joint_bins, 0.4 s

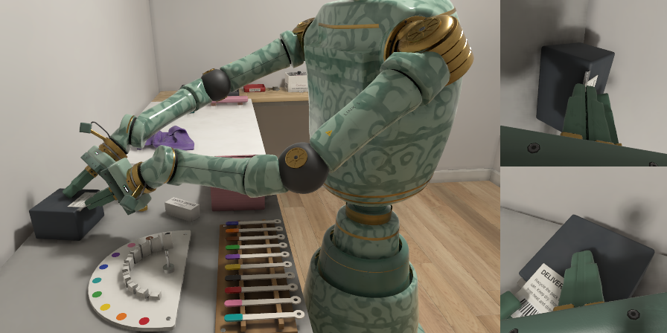R joints 76 14 -82 48 46 -28 -134, 768 -92 90, 79 28 -55, 34 -94 0, 0. L joints 59 4 -61 58 15 -36 -39, 714 -23 85, 82 -36 -44, 39 -22 90, 0. Torso joints 299. Base. Camera 604 814 468, -28 -89 -37, -95 31 -2

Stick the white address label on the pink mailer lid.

128 128 128 129 128 128 128 4 127 122 125 131 103 106 130 2 128 128 128 128
